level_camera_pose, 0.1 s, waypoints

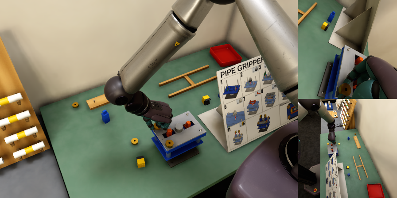R 29 682 516, -1 100 1, 97 0 26, 9, tips 15 30 124, 16 63 125, 6 44 63, -10 41 57, -21 41 52. Camera 807, 0 73 68, 100 0 0
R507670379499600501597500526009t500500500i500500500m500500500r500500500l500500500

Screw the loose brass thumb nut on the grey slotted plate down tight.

R507670379500600500592500460007t498499500m500499500
